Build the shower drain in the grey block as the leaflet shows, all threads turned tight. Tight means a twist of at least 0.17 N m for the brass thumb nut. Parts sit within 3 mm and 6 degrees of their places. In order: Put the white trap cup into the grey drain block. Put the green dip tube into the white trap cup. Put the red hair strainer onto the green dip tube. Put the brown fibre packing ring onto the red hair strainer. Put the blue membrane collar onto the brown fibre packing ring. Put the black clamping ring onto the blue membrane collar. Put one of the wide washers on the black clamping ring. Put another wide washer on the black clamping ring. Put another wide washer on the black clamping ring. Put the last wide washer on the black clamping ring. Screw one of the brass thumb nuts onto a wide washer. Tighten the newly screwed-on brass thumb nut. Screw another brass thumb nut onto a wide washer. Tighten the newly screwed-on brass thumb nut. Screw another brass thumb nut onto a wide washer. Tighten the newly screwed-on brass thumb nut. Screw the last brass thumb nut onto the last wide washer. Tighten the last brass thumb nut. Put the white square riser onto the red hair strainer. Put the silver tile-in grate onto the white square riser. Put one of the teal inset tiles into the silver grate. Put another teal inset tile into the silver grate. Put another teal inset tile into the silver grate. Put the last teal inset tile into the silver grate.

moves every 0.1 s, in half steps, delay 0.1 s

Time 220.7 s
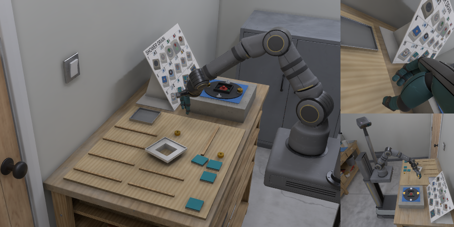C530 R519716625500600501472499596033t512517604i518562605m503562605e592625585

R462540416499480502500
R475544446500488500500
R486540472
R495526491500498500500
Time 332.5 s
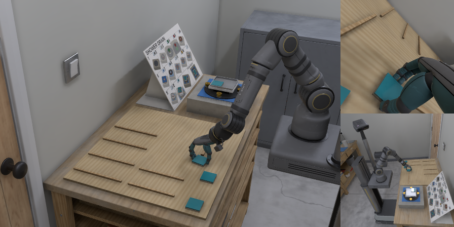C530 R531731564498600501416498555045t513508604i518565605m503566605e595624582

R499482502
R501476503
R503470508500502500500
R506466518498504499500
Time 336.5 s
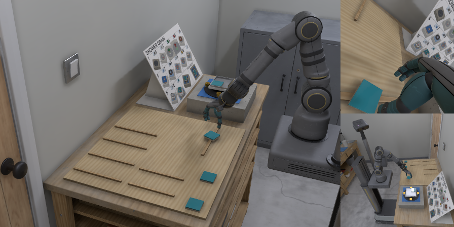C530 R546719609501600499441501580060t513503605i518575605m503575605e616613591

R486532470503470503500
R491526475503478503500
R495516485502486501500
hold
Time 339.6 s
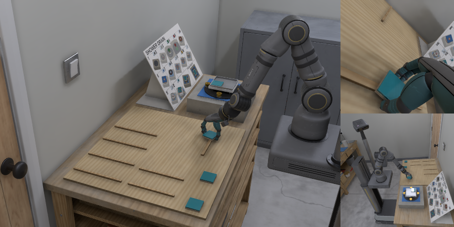C530 R545731604498600501424498565044t513510604i518566605m503567605e606617592

R499484502
R499478502
R501466503500502500500
R503456508500506500500
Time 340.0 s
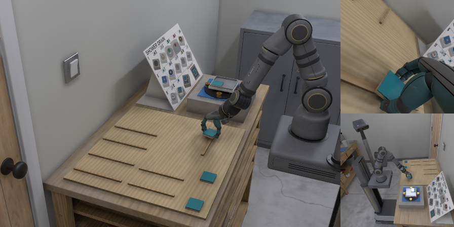C530 R545729604498600501425498566044t513510604i518566605m503567605e608616592

R508448523499514497500
R515444543499524497500
R520448561497532497500
R526454574497538497500
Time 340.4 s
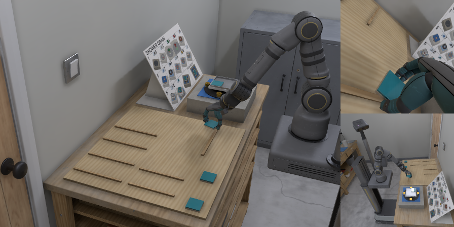C530 R546720609499600500431499573044t513510604i518566605m503567605e616613591

R528462579495540496500
R528468579494542498500
R527472576494542498500
R526474574496542498500t501506500i499495500m500497500
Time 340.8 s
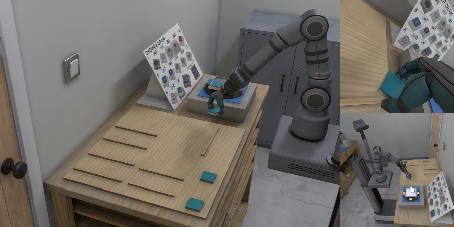C530 R551713622501600497450503587042t513512604i518565605m503566605e622612591

R526476572496540498500
R525476569496540498500
R525476569494542498500
R523476568494542498500
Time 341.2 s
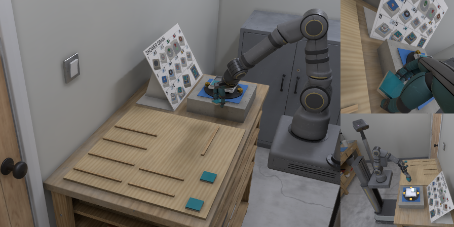C530 R555709634500600495473505596041t513512604i517565605m503565605e623612592

R524476571494542498500
R524474571496540498500
R526474574496540500500
R526474574496542500500
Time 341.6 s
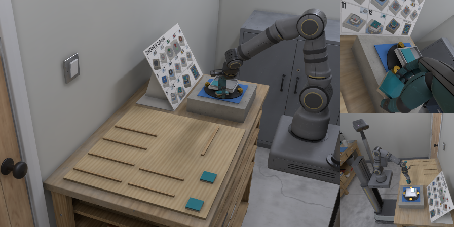C530 R559705646500600491498509600041t513512604i517565605m503565605e621612594

R528474577496542500500
R530474580496540500500
R531478582496538500500t499506500
R529484581497534501500
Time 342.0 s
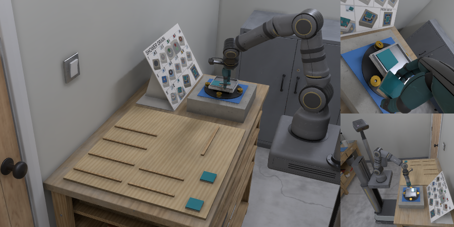C530 R563701657497599489519512597041t513512604i517565605m503565605e619613598

R525496569497528501500
R518508551499520502500
R511520531500512500500
R505524515500506500500
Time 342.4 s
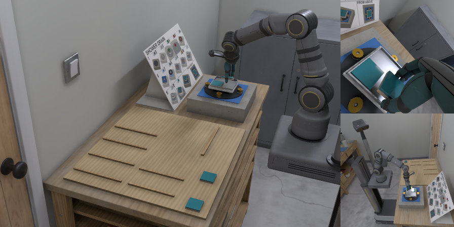C530 R568700670494599488537514592041t512512605i517565605m503565605e616615603

R502518505
hold
hold
hold
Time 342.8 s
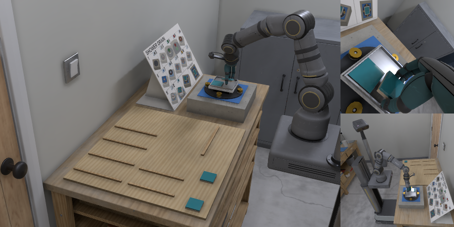C530 R568703671494599488539514591041t512512605i517565605m503565605e614616605

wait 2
R500500500504502502500
R498502499510502502500
R498502499514502504500
R499500497514500502500
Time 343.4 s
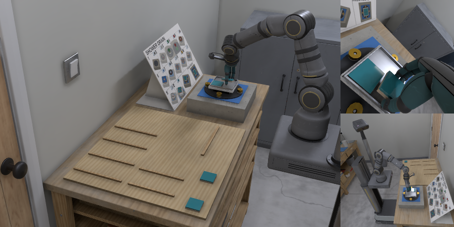C530 R568703671493599491540511591041t512512605i517565605m503565605e614616604

R499500497514500502500
R501500498514502502500
R498500499516502504500
R500502500514502504500
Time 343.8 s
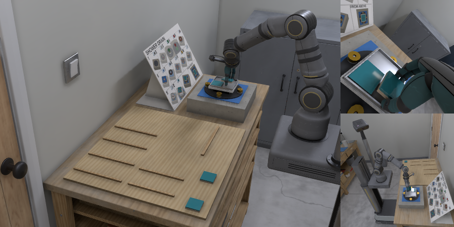C530 R568703671492600500540504592041t512512605i517565605m503565605e614615602

R499502497514502502500
R501502498514502502500
hold
R500502500
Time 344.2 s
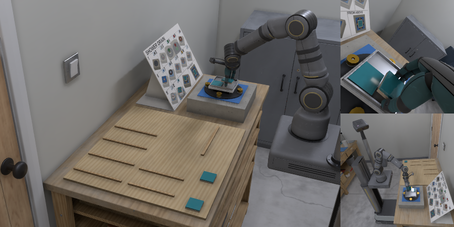C530 R568704671490599508541496591041t512512605i517565605m503565605e615615601

R499504502
R500508500
R500510500
R500510500
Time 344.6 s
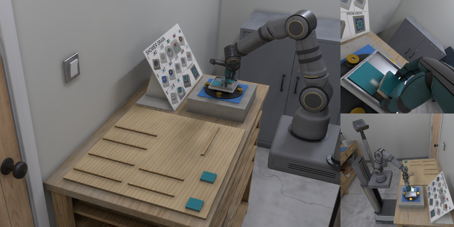C530 R568705671490599510541496591041t512512605i517565605m503565605e614615601

R499510502
R499510502
hold
hold
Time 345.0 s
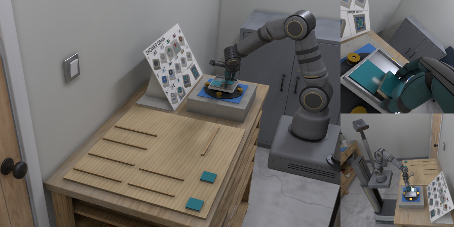C530 R568706671489599509541496591041t512511605i517565605m503565605e614615601

R501506503
hold
hold
R499500502500500500500t501507499i501495499
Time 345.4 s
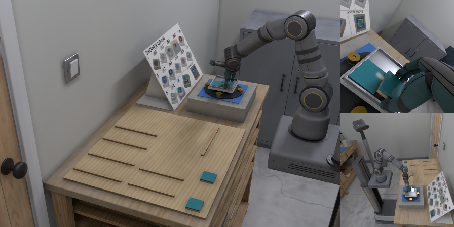C530 R568706671489599509541496591042t512511605i517565605m503565605e613615601

hold
hold
hold
R499500502500500500500
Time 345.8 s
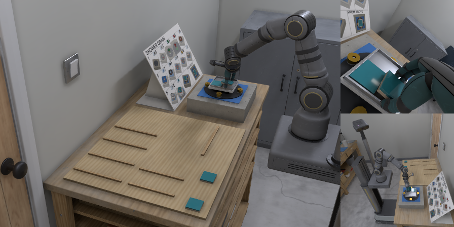C530 R568706671489599509541496591041t512512604i518564605m503565605e614615601

hold
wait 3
Rt501503500i500498500m500499500
Rt499500500i500499500m500499500
Rt500499500i500501500m500501500
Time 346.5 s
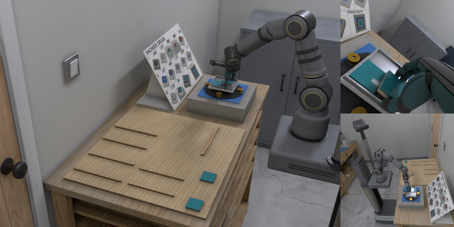C530 R568706671489599509541496591041t513512604i518565605m503566605e614615601

Rt500498500i500502500m500502500
Rt500498500i500502500m500503500
Rt500497500i500503500m500503500
Rt500494500i500506500m500505500
Rt500494500
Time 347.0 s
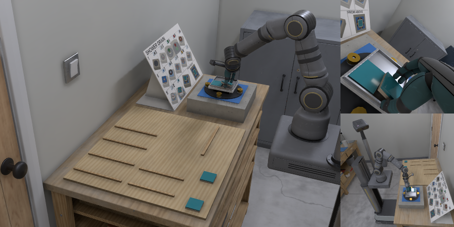C530 R568706671489599509541496591046t513510604i519568605m503568605e614615601

Rt500494501i499503500
Rt500499501
Rt500502500
hold
hold
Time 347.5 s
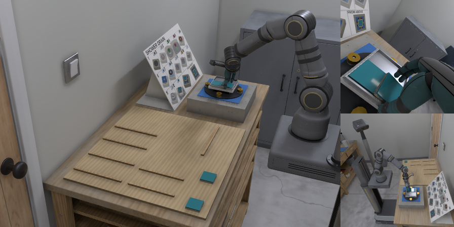C530 R568706671489599509541496591054t513505604i518572605m503572605e614615601

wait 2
R495500502500498504500
R492502503501494509500
R489500506500492511500
R489498506499492513500
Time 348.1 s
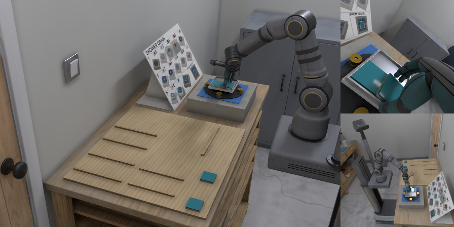C530 R567706671486599509540497592054t513506604i518572605m503572605e614615601

R491496505
hold
R499498502501498503500
hold
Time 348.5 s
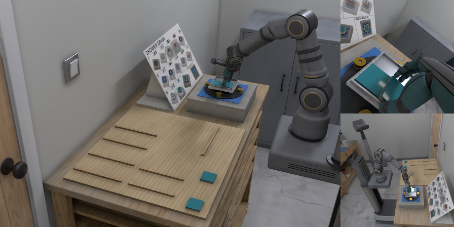C530 R566706672481598508537500593054t513506604i518572605m503572605e615615601

hold
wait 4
R500502500
hold
hold
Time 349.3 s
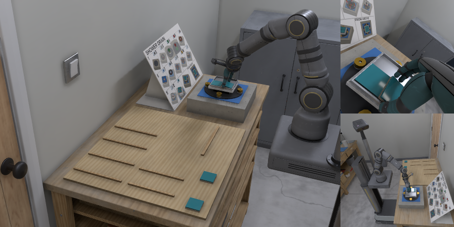C530 R566706672480598508537499593054t513506604i518572605m503572605e615615601

hold
Rt500504500i500497500m500497500
Rt500506500i500495500m500495500
Ri500495500m500495500
Rt500505500i500495500m500495500
Rt500501500i500499500m500499500
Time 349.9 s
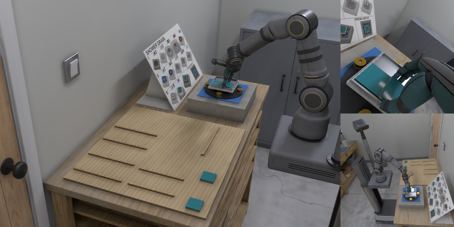C530 R566706672480598508537499593046t513510604i518569605m503569605e615615601

Rt500505500i500498500
Rt500508500i500497500m500499500
hold
Ri500495499m500497499
Rm500496499
hold
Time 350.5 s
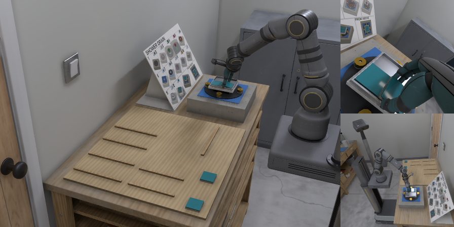C530 R566706672480598508537499593045t513511605i518568605m503568605e615615601

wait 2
R503500499
hold
R504500500
hold
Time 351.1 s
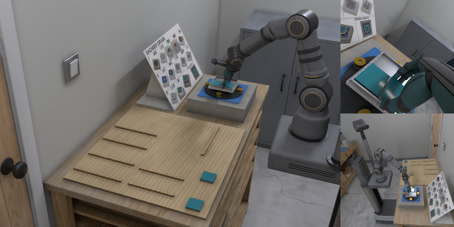C530 R566706672480598508537499593045t513511605i518567605m503568605e615615601

hold
hold
R502500501
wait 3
Rt500506499i500497500m500498500
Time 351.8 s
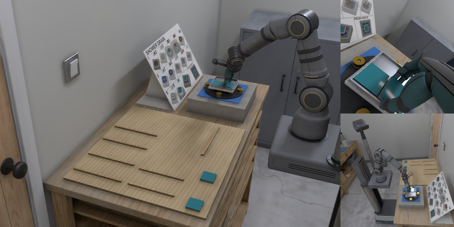C530 R566706672480598508537499593045t513510605i518567605m503567605e616615600

Rt500502500i500499500m500499500
Rt500499500i500501500m500501500
Rt500499500i500501500m500501500
Rt500498500i500502500m500502500
Rt500497500i500503500m500503500
Rt500496500i500503500m500503500
